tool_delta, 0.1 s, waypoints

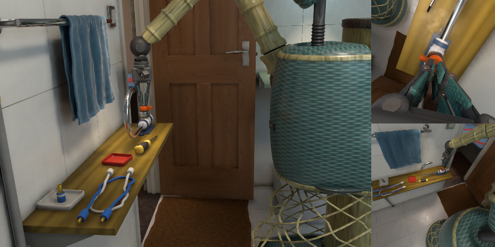R -193 330 1543, 0 100 1, -100 0 -4, 7. Base. Camera 457, -1 27 96, 100 4 0

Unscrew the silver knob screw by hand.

R506512501499501394493 B500500500
